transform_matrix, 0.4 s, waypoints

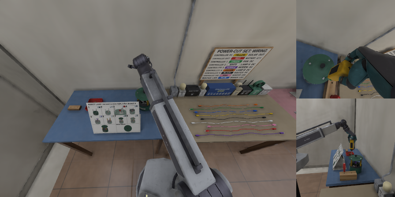R 601 359 406, -3 -3 -100, 99 -12 -2, 35, tips 11 18 122, 25 67 123, 8 70 123, -8 28 64, -17 31 56. Base. Camera 29 192 893, 62 17 -77, 27 -96 0
matrix: 0.123 0.992 -0.028 0.601 0.992 -0.124 -0.033 0.359 -0.036 -0.024 -0.999 0.406; gripper: 0.035; thumb: 0.011 0.018 0.122; index: 0.025 0.067 0.123; middle: 0.008 0.070 0.123; ring: -0.008 0.028 0.064; little: -0.017 0.031 0.056
base: 0.000 0.000 0.000

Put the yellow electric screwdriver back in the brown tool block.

matrix: 0.342 0.939 -0.031 0.606 0.939 -0.343 -0.034 0.326 -0.043 -0.018 -0.999 0.415; gripper: 0.020; thumb: 0.018 0.061 0.104; index: 0.021 0.048 0.118; middle: 0.005 0.046 0.114; ring: -0.008 0.029 0.064; little: -0.016 0.031 0.057
